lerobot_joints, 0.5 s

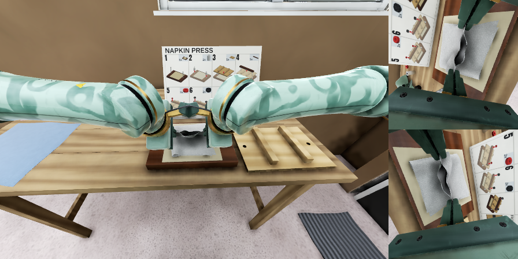R joints 123 31 -93 126 96 -99 37, 541 -59 90, 59 13 -80, 81 -2 59, 2. L joints 124 29 -94 125 96 -96 35, 541 49 89, 58 -15 -80, -81 0 -58, 2. Torso joints 144. Base. Head -3 41. Camera 246 -4 361, 75 -4 -66, -5 -100 0
{"right_j1.pos": 123.0, "right_j2.pos": 30.6, "right_j3.pos": -92.7, "right_j4.pos": 125.6, "right_j5.pos": 95.8, "right_j6.pos": -99.0, "right_j7.pos": 36.7, "right_grip.pos": 2, "left_j1.pos": 124.4, "left_j2.pos": 29.2, "left_j3.pos": -94.2, "left_j4.pos": 124.5, "left_j5.pos": 95.6, "left_j6.pos": -96.0, "left_j7.pos": 35.3, "left_grip.pos": 2, "t1.pos": 144.4, "forward.pos": 0.0, "left.pos": 0.0, "turn_left.pos": 0.0, "pan.pos": -2.9, "tilt.pos": 41.3}

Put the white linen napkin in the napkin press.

{"right_j1.pos": 121.6, "right_j2.pos": 28.8, "right_j3.pos": -99.3, "right_j4.pos": 136.2, "right_j5.pos": 84.6, "right_j6.pos": -105.4, "right_j7.pos": 53.1, "right_grip.pos": 0, "left_j1.pos": 122.2, "left_j2.pos": 27.5, "left_j3.pos": -100.0, "left_j4.pos": 135.0, "left_j5.pos": 82.5, "left_j6.pos": -101.4, "left_j7.pos": 49.6, "left_grip.pos": 0, "t1.pos": 144.4, "forward.pos": 0.2, "left.pos": -0.1, "turn_left.pos": 0.0, "pan.pos": -2.8, "tilt.pos": 41.3}
